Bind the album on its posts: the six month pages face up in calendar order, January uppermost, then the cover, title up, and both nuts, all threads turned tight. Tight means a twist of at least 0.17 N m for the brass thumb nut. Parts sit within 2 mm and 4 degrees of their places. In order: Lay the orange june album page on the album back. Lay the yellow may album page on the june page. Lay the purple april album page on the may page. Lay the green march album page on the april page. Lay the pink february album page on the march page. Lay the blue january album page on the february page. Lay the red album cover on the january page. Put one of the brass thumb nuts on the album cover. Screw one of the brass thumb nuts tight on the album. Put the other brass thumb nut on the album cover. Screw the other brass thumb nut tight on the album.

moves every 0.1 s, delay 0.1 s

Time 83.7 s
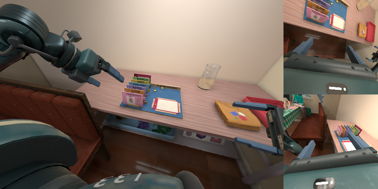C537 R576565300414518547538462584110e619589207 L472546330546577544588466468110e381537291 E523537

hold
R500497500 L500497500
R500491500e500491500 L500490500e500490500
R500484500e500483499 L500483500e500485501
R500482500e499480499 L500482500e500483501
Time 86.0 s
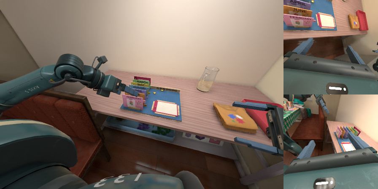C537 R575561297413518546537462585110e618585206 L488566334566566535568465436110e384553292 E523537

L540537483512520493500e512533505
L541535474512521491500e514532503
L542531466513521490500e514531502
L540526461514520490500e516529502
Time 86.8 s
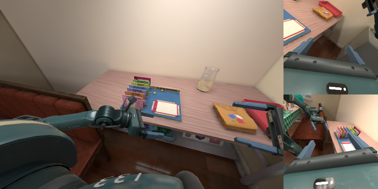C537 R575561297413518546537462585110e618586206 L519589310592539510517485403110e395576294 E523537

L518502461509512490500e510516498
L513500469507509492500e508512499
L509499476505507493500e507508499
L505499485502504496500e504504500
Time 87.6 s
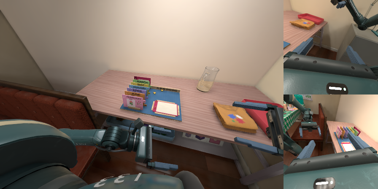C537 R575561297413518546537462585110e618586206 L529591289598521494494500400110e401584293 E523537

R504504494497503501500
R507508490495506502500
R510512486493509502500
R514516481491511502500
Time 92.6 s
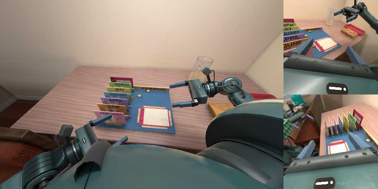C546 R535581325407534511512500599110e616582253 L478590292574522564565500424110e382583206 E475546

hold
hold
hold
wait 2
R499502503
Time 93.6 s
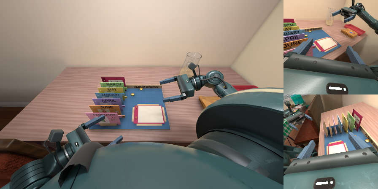C547 R523584334406534500500500600110e612583273 L471591291567522571572500431110e385584196 E473546

R493510519500499500500
R495507514500499500500
R497504510
R499502505
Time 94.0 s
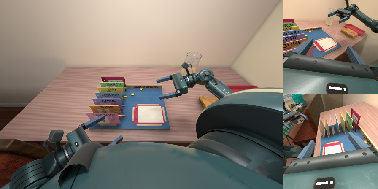C547 R520587340406534498498500600110e611582278 L471591291567522571572500431110e385584196 E473546

R500501502
hold
hold
R494504498500500500460
R486508496500500500460
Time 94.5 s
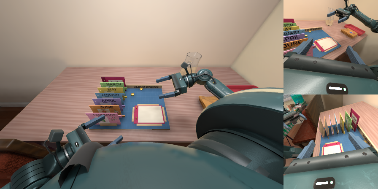C547 R520588341406534499499500600110e611582280 L471591291567522571572500431110e385584196 E473546

R475515493500500500460
R467521491500500500460
R461525489500500500460
R459526488500500500460
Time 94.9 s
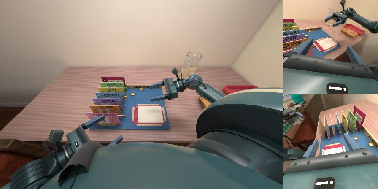C547 R506596337406534498498500600074e607586282 L471591291567522571572500431110e385584196 E473546

R458527488500501500460
R458527488500501500460
R457526488500500500464
R460525489
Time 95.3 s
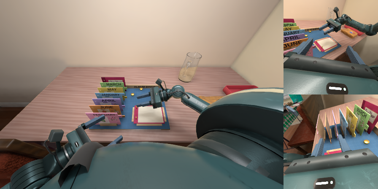C547 R491606332406534499499500600043e601592285 L471591291567522571572500431110e385584196 E473546

R466521491
R474516494
R484508497
R492504499
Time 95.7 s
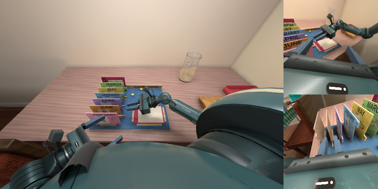C547 R478614329406534499498500600020e591599287 L471591291567522571572500431110e385584196 E473546

R497501500
hold
R500500500
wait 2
R496501500
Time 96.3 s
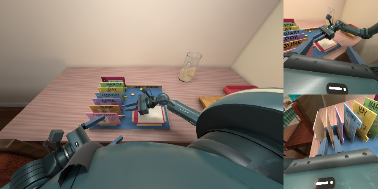C547 R476614329406534499499500600020e589600287 L471591291567522571572500431110e385584196 E473546

R492503499
R485506498
R479508499
R474509499
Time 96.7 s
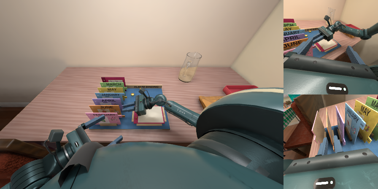C547 R472616328406534499499500600020e587602288 L471591291567522571572500431110e385584196 E473546

R474509500
R479508500
R486505500
R492502500
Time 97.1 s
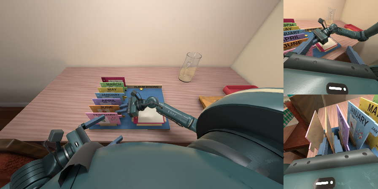C547 R461620328406534499499500600020e576606290 L471591291567522571572500431110e385584196 E473546

hold
R500500500
R501500500500500499495
hold
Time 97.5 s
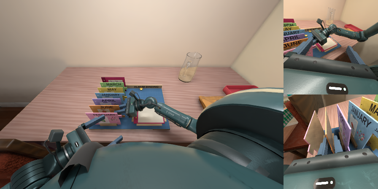C547 R461620328406534499499500600015e576606290 L471591291567522571572500431110e385584196 E473546

R500500500500500500495
hold
R500500500500500500497
hold
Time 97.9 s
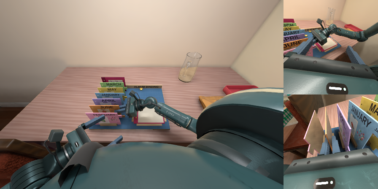C547 R461620328406534499499500600006e576606290 L471591291567522571572500431110e385584196 E473546

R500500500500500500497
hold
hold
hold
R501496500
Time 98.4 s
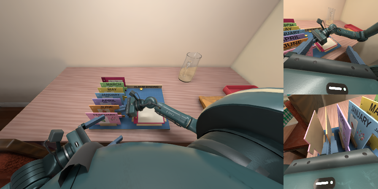C547 R461620328406534499499500600003e576606290 L471591291567522571572500431110e385584196 E473546

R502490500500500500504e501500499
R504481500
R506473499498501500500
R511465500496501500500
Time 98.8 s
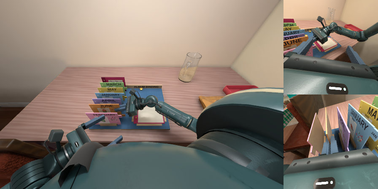C547 R462616328406534499499500600003e576606290 L471591291567522571572500431110e385584196 E473546

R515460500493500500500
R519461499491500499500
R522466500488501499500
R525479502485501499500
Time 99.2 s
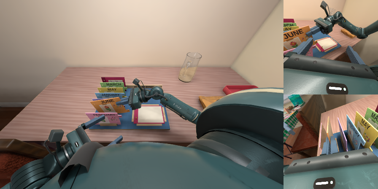C547 R469599328407535496500512599003e584599295 L471591291567522571572500431110e385584196 E473546

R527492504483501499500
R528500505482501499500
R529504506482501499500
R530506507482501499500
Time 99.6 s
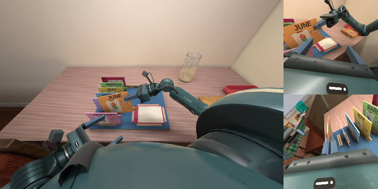C547 R480595330407535489503536593003e591595294 L471591291567522571572500431110e385584196 E473546

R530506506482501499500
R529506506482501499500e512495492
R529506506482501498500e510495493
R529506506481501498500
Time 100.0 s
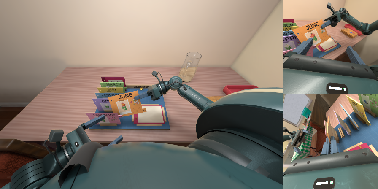C547 R493598333407533481505559580003e597592291 L471591291567522571572500431110e385584196 E473546

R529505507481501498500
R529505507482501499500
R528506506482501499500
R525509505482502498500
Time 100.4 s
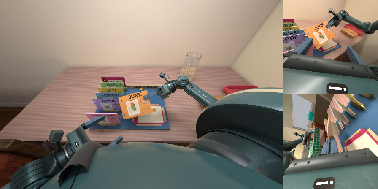C547 R506600335408529474508579561003e601589290 L471591291567522571572500431110e385584196 E473546

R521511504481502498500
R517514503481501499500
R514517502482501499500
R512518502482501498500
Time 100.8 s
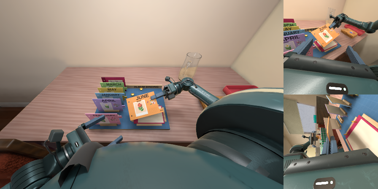C547 R514605337408523469511592537003e602588289 L471591291567522571572500431110e385584196 E473546

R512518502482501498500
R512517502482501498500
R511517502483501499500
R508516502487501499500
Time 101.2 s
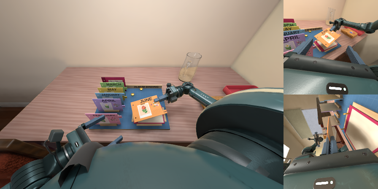C547 R519612338408518466514598515003e601589290 L471591291567522571572500431110e385584196 E473546

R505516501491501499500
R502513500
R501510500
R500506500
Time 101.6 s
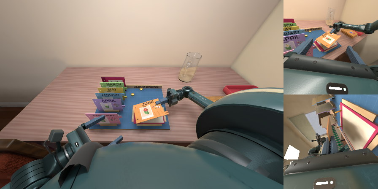C547 R521618338408514465515599500003e599590291 L471591291567522571572500431110e385584196 E473546

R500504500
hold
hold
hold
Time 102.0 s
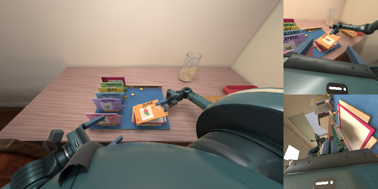C547 R521620338408515465515599500003e598591291 L471591291567522571572500431110e385584196 E473546

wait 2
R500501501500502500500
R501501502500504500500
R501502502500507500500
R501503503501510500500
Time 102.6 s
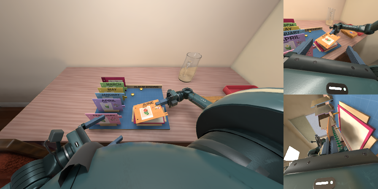C547 R522620339406515468515599500003e599591290 L471591291567522571572500431110e385584196 E473546

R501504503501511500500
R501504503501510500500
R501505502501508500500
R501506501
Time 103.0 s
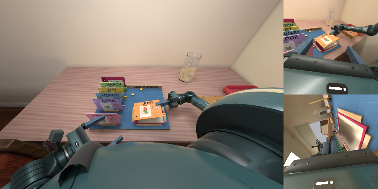C547 R522622340403515483516599499003e602591284 L471591291567522571572500431110e385584196 E473546

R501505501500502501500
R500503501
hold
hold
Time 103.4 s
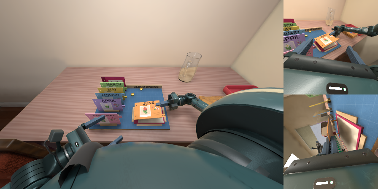C547 R522624340402514486515599499003e602592282 L471591291567522571572500431110e385584196 E473546

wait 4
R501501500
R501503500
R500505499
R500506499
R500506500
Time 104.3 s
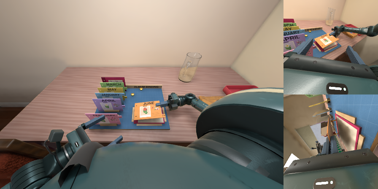C547 R522625340402514486515599499003e601593282 L471591291567522571572500431110e385584196 E473546

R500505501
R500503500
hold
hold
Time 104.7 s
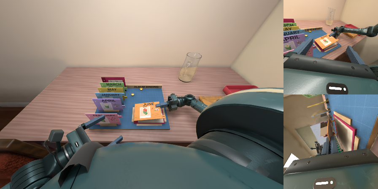C547 R522627340402514486515599499003e600593282 L471591291567522571572500431110e385584196 E473546

hold
R500500500500500499540
R500500500500500499540
R500500500500500500540
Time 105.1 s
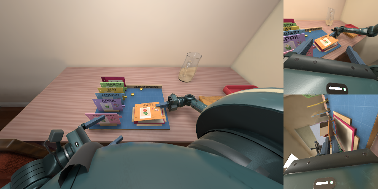C547 R522627340402515486516599499016e601593282 L471591291567522571572500431110e385584196 E473546

R500500500500500501540
R500500500500500500537
hold
hold
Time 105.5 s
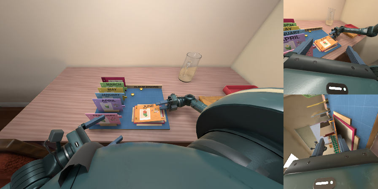C547 R522627340402515486515599499048e600593282 L471591291567522571572500431110e385584196 E473546

hold
hold
hold
R502500501
R506500501
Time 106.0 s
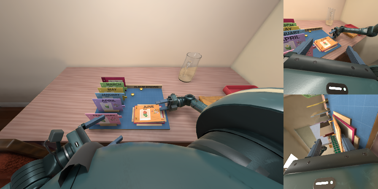C547 R523627340402515486516599499062e601593282 L471591291567522571572500431110e385584196 E473546

R513500502
R521500503
R525499504
R526497503502500500500
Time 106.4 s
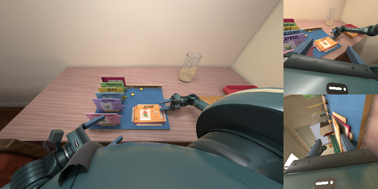C547 R529627341402515486516599499062e602592282 L471591291567522571572500431110e385584196 E473546

R521491503505499500500
R512484503509498500500
R501479504514497500495
R490479505517497500500
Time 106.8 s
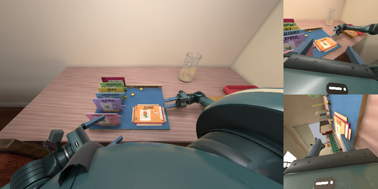C547 R536622343402517485515598509062e605588282 L471591291567522571572500431110e385584196 E473546

R482481507518497499495e497502503
R477483508519497499500
R475485509519497500495
R476486508518496500500
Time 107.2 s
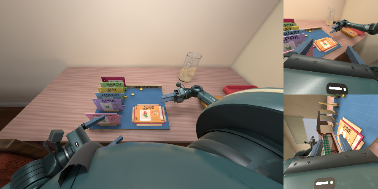C547 R527613346403522486515591539047e604589284 L471591291567522571572500431110e385584196 E473546

R476486509518496499495
R475486510519497499500
R475488509519497500495
R475490510519497500500
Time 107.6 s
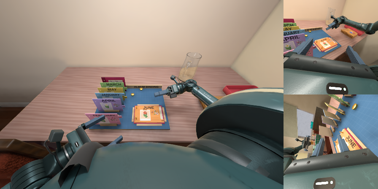C547 R516608350404526487512577563037e600590289 L471591291567522571572500431110e385584196 E473546

R474495510518497499495
R473500511518497499500
R473504512519497499495
R472506512519497500500
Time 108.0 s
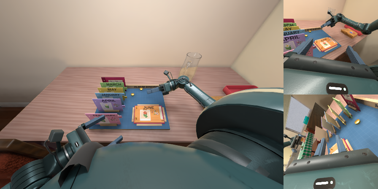C547 R505607354405530490509556582027e593593295 L471591291567522571572500431110e385584196 E473546

R472507512519497500495
R471507512519497499500
R472507512519497499500
R472507512518497499500
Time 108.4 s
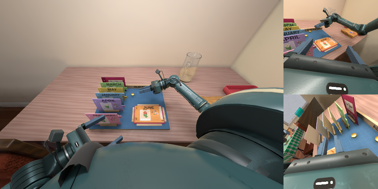C547 R494610359406532493505535594022e586596298 L471591291567522571572500431110e385584196 E473546

R472507512518497499500
R472506512518497500500
R474506510516497500497
R477506507512498499500
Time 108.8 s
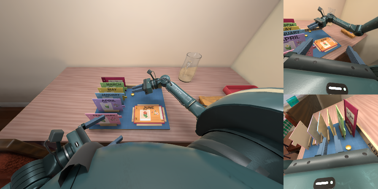C547 R481613364406534497500506600019e574599304 L471591291567522571572500431110e385584196 E473546

R484505504507499499500
R490503502
R495502501
hold
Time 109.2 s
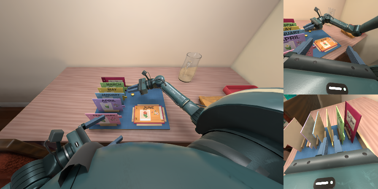C547 R476615365406535499499500600019e570599305 L471591291567522571572500431110e385584196 E473546

R500500500
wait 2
R497501499
R492503499
R484506499
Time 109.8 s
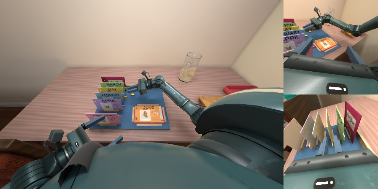C547 R475615365406535499499500600019e570599305 L471591291567522571572500431110e385584196 E473546

R478508499
R475509499
R474509499
R479507500
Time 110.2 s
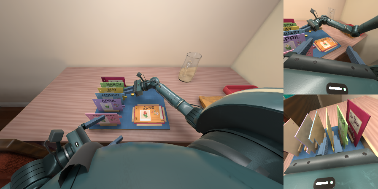C547 R467618365406535498498500600019e564600306 L471591291567522571572500431110e385584196 E473546

R485505500
R493503500
R498502500
hold
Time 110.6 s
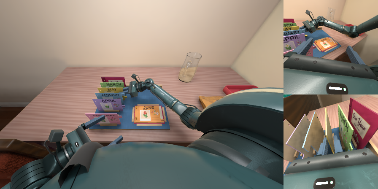C547 R460620365406535499499500600019e558601307 L471591291567522571572500431110e385584196 E473546

R500500500500500500492
hold
R500500500500500500492
R500500500500500500495
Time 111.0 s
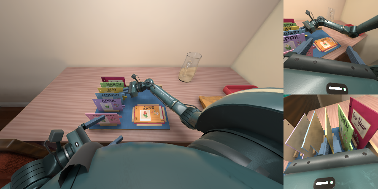C547 R460620365406535499499500600011e558601307 L471591291567522571572500431110e385584196 E473546

hold
R500500500500500500497
hold
hold
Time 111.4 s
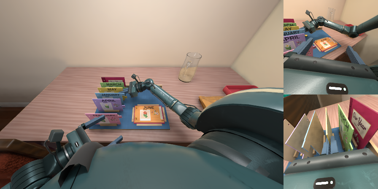C547 R460620365406535499499500600003e558601307 L471591291567522571572500431110e385584196 E473546

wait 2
R501495500
R502489500e502501499
R504480500
R507472500498500500500
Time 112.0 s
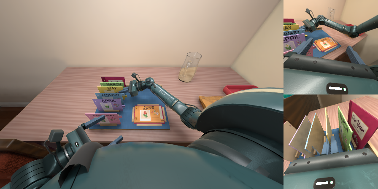C547 R461617365406535499499500600003e559601307 L471591291567522571572500431110e385584196 E473546

R513463500495501500500
R516457499493501500500
R519453499491500500500
R521453498490500500500
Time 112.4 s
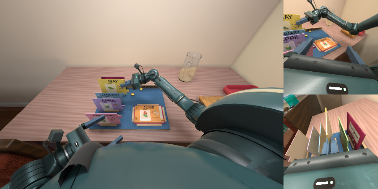C547 R466601365406535498500507600003e565597310 L471590291567522571572500431110e385584196 E473546

R523456497489500499500
R524463495487501499500
R526479491485501499500
R527493486483501499500e519498492
